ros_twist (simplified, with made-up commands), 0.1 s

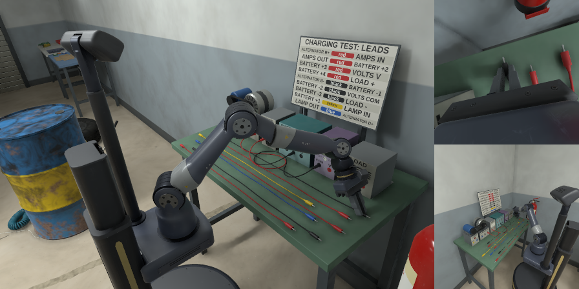R 540 -432 15, 0 -50 -86, -100 -2 1, 12. Base. Camera -215 -815 723, 45 75 -48, 82 -56 -10

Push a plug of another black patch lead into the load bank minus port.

twist: {linear: {x: 0.000, y: 0.000, z: 0.000}, angular: {x: 0.00, y: 0.00, z: 0.00}}
gripper: {position: 0.000}
cmd_vel: {linear: {x: 0.000, y: 0.000}, angular: {z: 0.00}}
